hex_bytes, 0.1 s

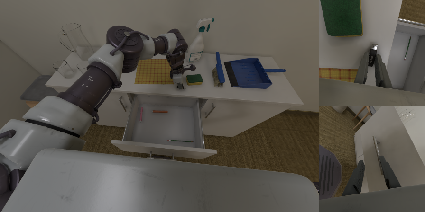R 54 683 -3, -65 33 69, 5 -88 47, 41. L 135 546 466, 28 96 -5, -18 0 -98, 17. Camera 780, 0 86 52, 100 0 0

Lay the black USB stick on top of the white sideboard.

8008008008008008009C47F67FD81B800800800FFF
